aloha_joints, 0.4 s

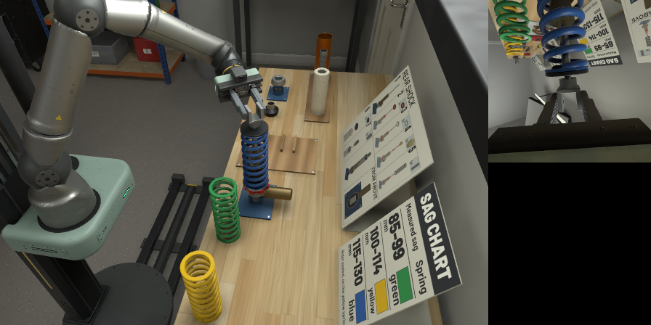R joints -38 25 6 102 -77 94 129, 529 153 309, 52 -83 -18, 85 53 0, 36. Torso joints 460. Camera 667 -542 800, -17 72 -68, 98 19 -4
[-0.655, 0.438, 0.105, 1.789, -1.344, 1.636, 2.258, 0.32, 0.460]

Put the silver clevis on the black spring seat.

[-0.655, 0.436, 0.101, 1.771, -1.336, 1.655, 2.243, 0.18, 0.460]
